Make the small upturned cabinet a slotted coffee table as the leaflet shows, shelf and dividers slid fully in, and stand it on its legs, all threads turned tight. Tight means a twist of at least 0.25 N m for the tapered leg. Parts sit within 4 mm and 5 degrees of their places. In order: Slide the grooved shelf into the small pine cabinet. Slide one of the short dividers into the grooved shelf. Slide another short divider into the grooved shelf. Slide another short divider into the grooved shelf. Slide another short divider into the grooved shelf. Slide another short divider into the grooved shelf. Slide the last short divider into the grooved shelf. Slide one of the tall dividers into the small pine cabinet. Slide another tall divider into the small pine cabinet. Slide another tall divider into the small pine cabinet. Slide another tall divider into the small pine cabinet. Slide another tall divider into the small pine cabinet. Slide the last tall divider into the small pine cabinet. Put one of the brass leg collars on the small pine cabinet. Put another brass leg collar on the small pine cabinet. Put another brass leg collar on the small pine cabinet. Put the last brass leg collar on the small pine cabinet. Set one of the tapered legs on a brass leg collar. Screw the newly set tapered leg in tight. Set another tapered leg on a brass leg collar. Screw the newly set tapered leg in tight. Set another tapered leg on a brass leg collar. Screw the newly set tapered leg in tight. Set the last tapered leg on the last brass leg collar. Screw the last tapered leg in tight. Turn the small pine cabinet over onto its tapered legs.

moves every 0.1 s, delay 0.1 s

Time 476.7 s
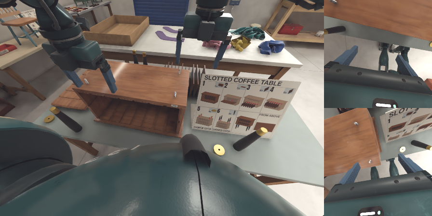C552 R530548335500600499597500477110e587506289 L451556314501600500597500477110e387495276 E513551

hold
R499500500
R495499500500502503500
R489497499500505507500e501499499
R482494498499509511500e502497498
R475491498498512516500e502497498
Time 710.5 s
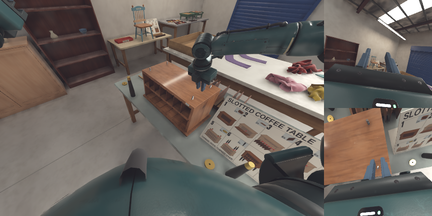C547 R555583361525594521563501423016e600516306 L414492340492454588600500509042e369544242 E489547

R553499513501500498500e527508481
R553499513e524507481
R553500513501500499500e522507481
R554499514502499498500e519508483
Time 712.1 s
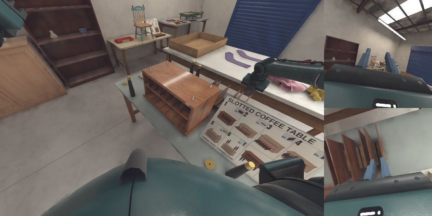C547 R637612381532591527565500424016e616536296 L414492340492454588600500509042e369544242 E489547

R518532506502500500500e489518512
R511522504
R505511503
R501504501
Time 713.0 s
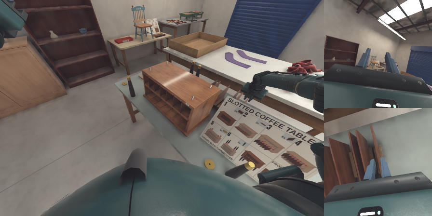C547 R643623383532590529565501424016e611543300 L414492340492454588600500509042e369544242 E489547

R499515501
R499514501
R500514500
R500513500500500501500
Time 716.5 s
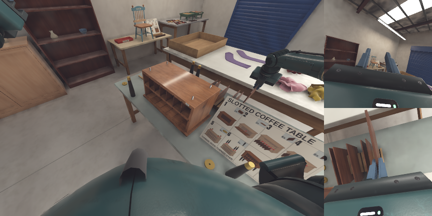C547 R643598383532590529565501424005e616532295 L414492340492454588600500509042e369544242 E489547

hold
hold
hold
R496488498
R491475496
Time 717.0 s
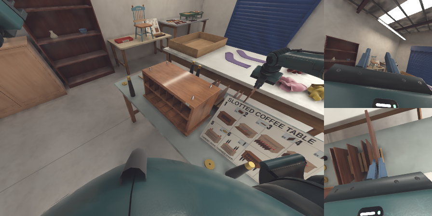C547 R642596382532590529565501424005e617531294 L414492340492454588600500509042e369544242 E489547

R486462495
R482455494
R478452492
R474453490
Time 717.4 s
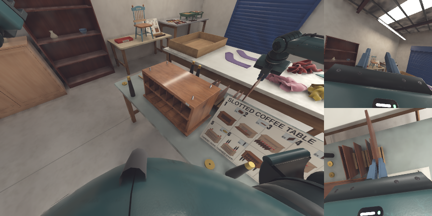C547 R635578380531590529566501424005e620526289 L414492340492454588600500509042e369544242 E489547

R467459488499501500500e501485494
R460468486e500486495
R454478484e500491497
R451488482e500494498
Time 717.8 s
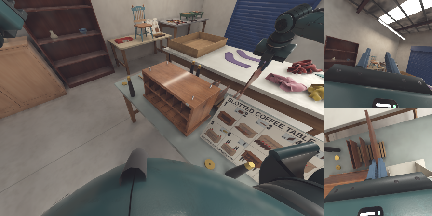C547 R618563374532591528565501424005e620521287 L414492340492454588600500509042e369544242 E489547

R448495482500501500500e498494501
R447499482e495494505
R447501481e492493508
R448501481499500500500e490491510
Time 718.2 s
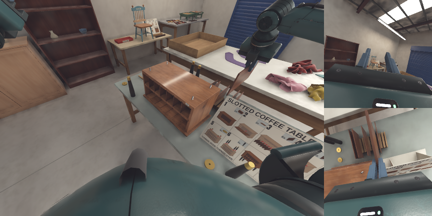C547 R596562366532590528564501423005e619518288 L414492340492454588600500509042e369544242 E489547

R448500482e487490513
R447500482e484490516
R447501481e481488517
R448501481500501500500e478487518
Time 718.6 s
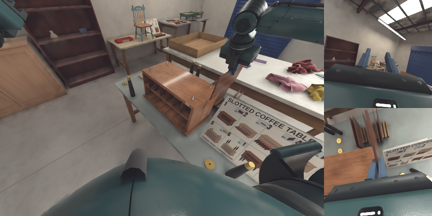C547 R573562358532591528564501423005e612513294 L414492340492454588600500509042e369544242 E489547

R449500482e474486519
R448500482
R448500482
R448500482
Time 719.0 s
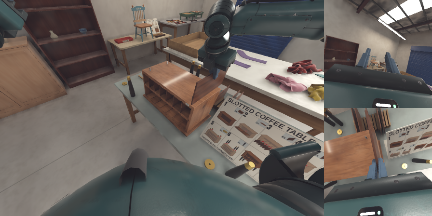C547 R550562350532591527563501423005e600508303 L414492340492454588600500509042e369544242 E489547

R448500482e461487518
R448500482500501500500e458487516
R448500482e456490515
R449502482e455493513
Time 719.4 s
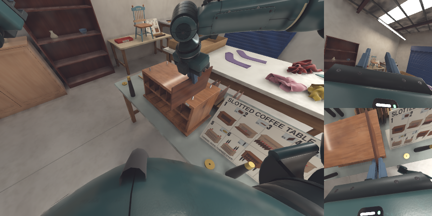C547 R527562342533591527563500422005e581503310 L414492340492454588600500509042e369544242 E489547

R450508483e454497511
R452516484e455502510
R458527486
R467538488
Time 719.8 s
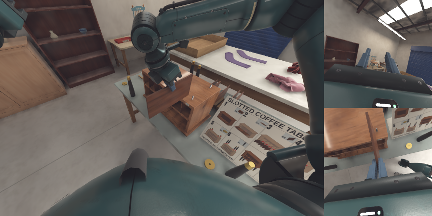C547 R507569335533591526562500422005e562504315 L414492340492454588600500509042e369544242 E489547

R479547493
R489552497
R496554499e488528509
R499555499e489526507
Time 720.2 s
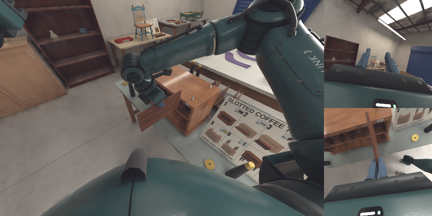C547 R500591333533591526562500422005e552515319 L414492340492454588600500509042e369544242 E489547

R500554500
R500553500
R499552500
R500549500e490529502
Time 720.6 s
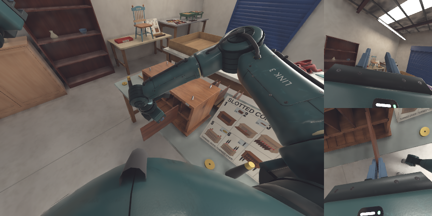C547 R500615333533591526562500422005e548529322 L414492340492454588600500509042e369544242 E489547

R500537500e490520500
R500524500e495514500
R500512500
R500504500
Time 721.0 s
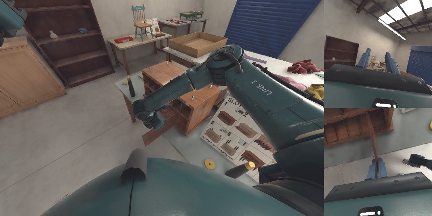C547 R500627333533591526562500422005e545536322 L414492340492454588600500509042e369545242 E489547

hold
hold
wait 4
R501499499
hold
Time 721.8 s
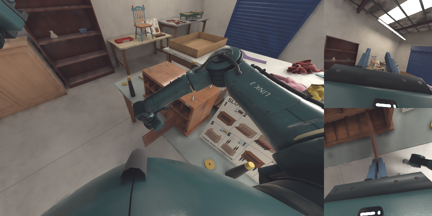C547 R500627333533591526562500422005e545536322 L414493340492454588600500509042e369545242 E489547

R500500500
hold
hold
R503504503
R506508506
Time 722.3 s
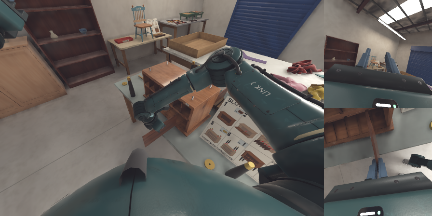C547 R500627333533591526563500422005e545537322 L414493340492454588600500509042e369545242 E489547

R506509507
R505507506
R503504504
hold
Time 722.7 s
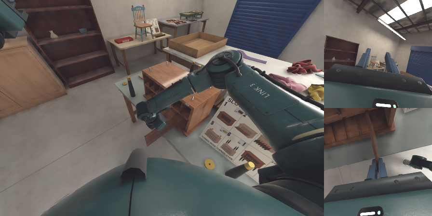C547 R503631335533591526562500422005e547539322 L414493340492454588600500509042e369545242 E489547

hold
hold
R501500500501501500500
R502502501
R502504502500500501500e507508501
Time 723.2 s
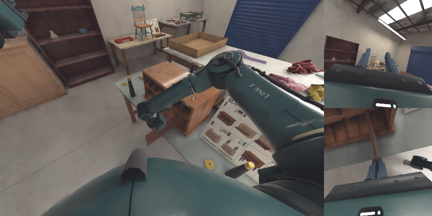C547 R503631336533591527562501421005e547539322 L414493340492454588600500509042e369545242 E489547

R502505502e509511501 Le500501500
R502504501e506509500
R502504501500501500500
R502506501
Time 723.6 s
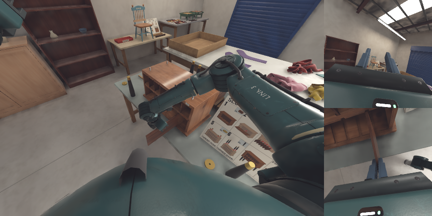C547 R504633337532591526562501421005e549543322 L414492340492454588600500509042e369545242 E489547

R502505502
R502504502
R503503502499499501500
R504502503
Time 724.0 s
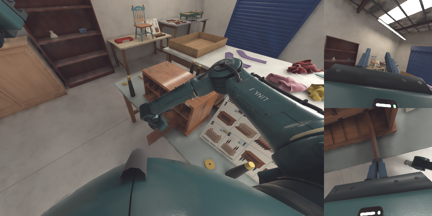C547 R505634337533591527561501421005e550543322 L414492340492454588600500509042e369545242 E489547

R505502503
R505502503
R505501503
R505501504
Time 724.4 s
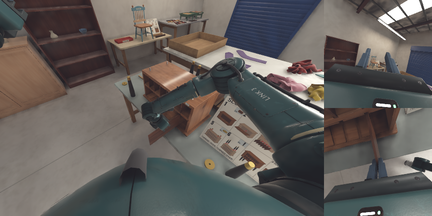C547 R507634339532591527562501422005e552543322 L414492340492454588600500509042e369544242 E489547

R505501504500501500500
R505501504
R505501503500500500500
R504500502
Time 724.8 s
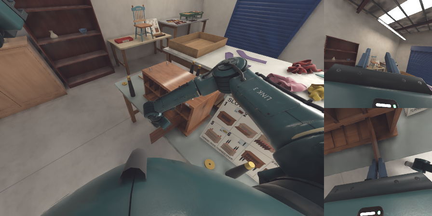C547 R509634340533591527561501421005e553543322 L414492340492454588600500509042e369544242 E489547

hold
hold
hold
R506501505
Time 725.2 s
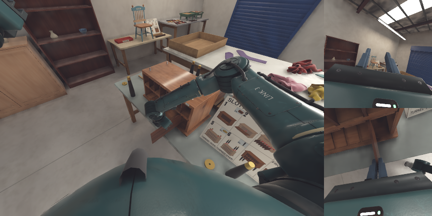C547 R509634341533591527562501421005e554543322 L414492340492454588600500509042e369544242 E489547

R513501510
R516501513499500500500
R517501514e513496500
R522501517e516499500
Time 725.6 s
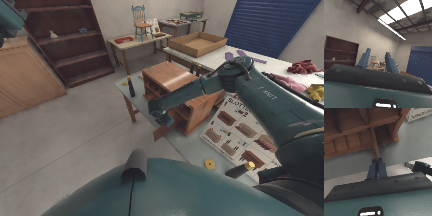C547 R514634345533591526562500421005e558542323 L414492340492454588600500509042e369544242 E489547

R526502520e525506498
R525502519
R521502516
R512502509
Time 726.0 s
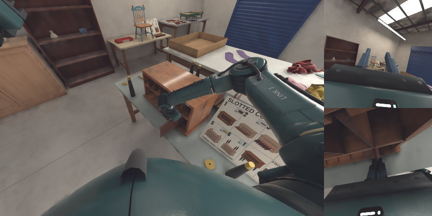C547 R524634353532591526562501421005e567543322 L414492340492454588600500509042e369545242 E489547

R505502503500500499515
hold
hold
hold
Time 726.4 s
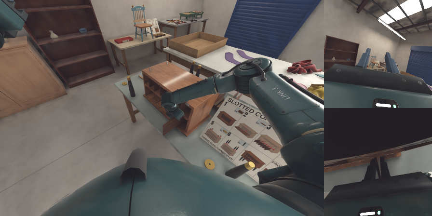C547 R526635354533591526562500421020e568543322 L414492340492454588600500509042e369544242 E489547

R498500499
R491501493
R481501486501500499500
R471502477502500498500
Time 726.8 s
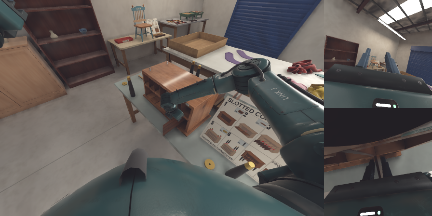C547 R524635352533591526562500421020e565544322 L414492340492454588600500509042e369544242 E489547

R463503471502500497500
R460503468502500497500e460509499
R460503469502500497500e458506497
R465504474502500498500
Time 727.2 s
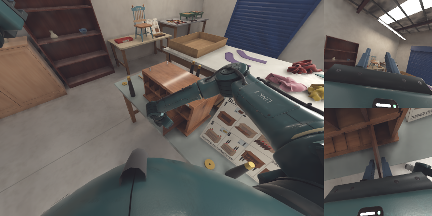C547 R508636340537588529562500421020e548548322 L414492340492454588600500509042e369545242 E489547

R472503483502500498500
R485503499
R498504512501499499500
R512503519
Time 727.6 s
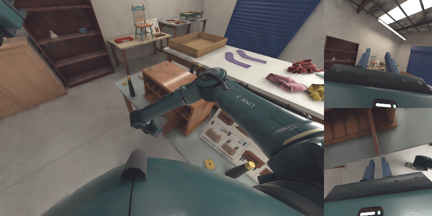C547 R498637335539587531562500421020e541550320 L414492340492454588600500509042e369544242 E489547

R521501520500500500500
R524500520
R524500520e520494503
R524500519e517492503
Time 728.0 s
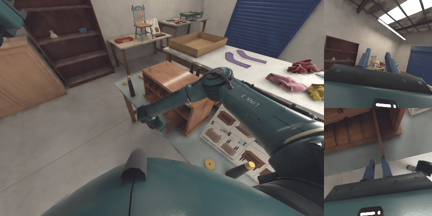C547 R507638344539587531562500422020e548549321 L414492340492454588600500509042e369544242 E489547

R524500519
R524500519
R524499519
R522500516
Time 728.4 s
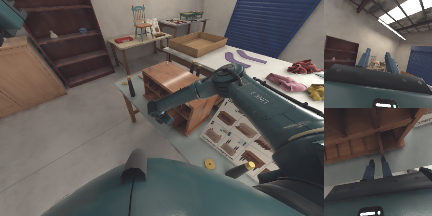C547 R517638352539587531562500422020e557547322 L414492340492454588600500509042e369544242 E489547

R517501513
R509500508
hold
R500500500
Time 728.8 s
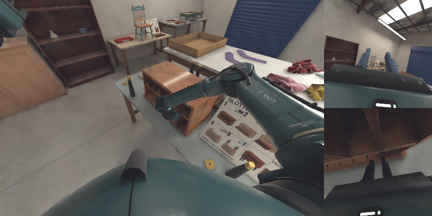C547 R523638357539587531562500422020e560546322 L414492340492454588600500509042e369544242 E489547

hold
hold
hold
hold
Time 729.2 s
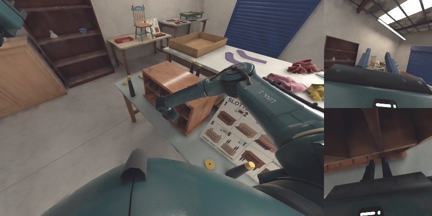C547 R523638357539586531562500422020e560547322 L414492340492454588600500509042e369544242 E489547

R501500501
R503500502
R504500503
R504500504
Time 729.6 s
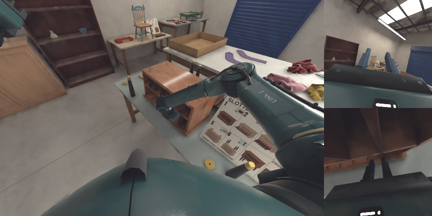C547 R524638357539586531562500422020e561546322 L414492340492454588600500509042e369544242 E489547

R505500504
R505500504
R507500505
R500500500
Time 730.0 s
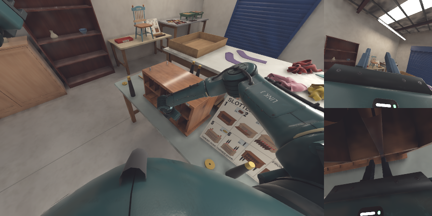C547 R525638358538587531562500422020e562546322 L414492340492454588600500509042e369544242 E489547

hold
hold
hold
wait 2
R491497493
